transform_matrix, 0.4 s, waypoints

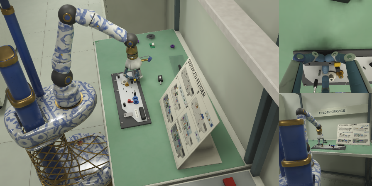R 417 -158 14, 2 -2 -100, -81 -59 0, 8, tips 0 -9 132, 7 3 133, -17 10 133. Base. Camera -229 -1307 1093, 37 64 -67, 83 -55 -7
matrix: 0.588 -0.809 0.019 0.417 -0.808 -0.588 -0.024 -0.158 0.031 -0.001 -1.000 0.014; gripper: 0.008; thumb: 0.000 -0.009 0.132; index: 0.007 0.003 0.133; middle: -0.017 0.010 0.133
base: 0.000 0.000 0.000

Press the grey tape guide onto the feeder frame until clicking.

matrix: 0.587 -0.809 0.019 0.417 -0.809 -0.588 -0.024 -0.158 0.031 -0.001 -1.000 0.006; gripper: 0.006; thumb: 0.000 -0.008 0.131; index: 0.005 0.004 0.133; middle: -0.015 0.009 0.132
